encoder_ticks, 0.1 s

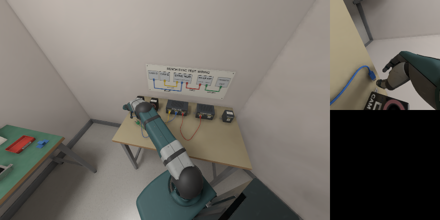R joints -1 70 60 -1 -53, 852 -4 52, 41 -47 -78, 76 65 0, 16, tips 15 25 125, 15 69 125, 7 44 74. Torso joints 635. Base. Head -32 44. Camera 9 129 810, 60 -38 -70, -54 -84 0
2037,2843,2725,2039,1446,16,15,25,125,15,69,125,7,44,74,635,0,0,2048,1680,2554

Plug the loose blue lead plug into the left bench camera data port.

2034,2854,2770,1925,1359,18,15,24,125,15,70,125,7,43,74,635,0,0,2048,1680,2553
